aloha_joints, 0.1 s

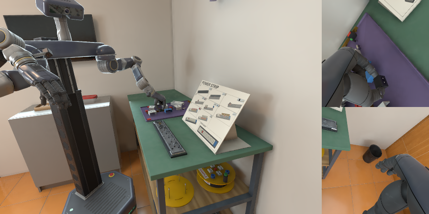R joints 85 81 -43 134 94 -100 35, 322 -260 313, 0 0 -100, 98 17 0, 96, tips 15 -12 123, 21 106 124, 4 106 125, -13 107 122, -28 104 102. L joints 91 85 -125 123 24 -73 91, 329 416 61, -13 16 -98, -77 -64 0, 9, tips 15 -30 124, 15 -63 125, 6 -44 65, -10 -41 57, -21 -41 52. Torso joints 561. Base. Camera 911 -516 454, -50 80 -33, 86 51 -6
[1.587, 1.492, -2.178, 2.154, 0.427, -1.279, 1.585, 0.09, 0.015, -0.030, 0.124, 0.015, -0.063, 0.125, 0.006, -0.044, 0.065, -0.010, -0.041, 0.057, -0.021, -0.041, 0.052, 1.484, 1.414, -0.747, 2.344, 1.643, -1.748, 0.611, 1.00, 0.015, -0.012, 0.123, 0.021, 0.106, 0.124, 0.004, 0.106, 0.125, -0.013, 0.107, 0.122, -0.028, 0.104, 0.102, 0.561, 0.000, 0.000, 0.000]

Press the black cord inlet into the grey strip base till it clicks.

[1.600, 1.555, -2.193, 2.163, 0.421, -1.145, 1.503, 0.00, 0.017, -0.050, 0.117, 0.018, -0.044, 0.118, 0.006, -0.044, 0.063, -0.010, -0.041, 0.057, -0.021, -0.041, 0.052, 1.482, 1.418, -0.743, 2.341, 1.647, -1.749, 0.612, 1.00, 0.015, -0.012, 0.123, 0.021, 0.106, 0.124, 0.004, 0.106, 0.125, -0.013, 0.107, 0.122, -0.028, 0.104, 0.102, 0.559, 0.000, 0.000, 0.000]
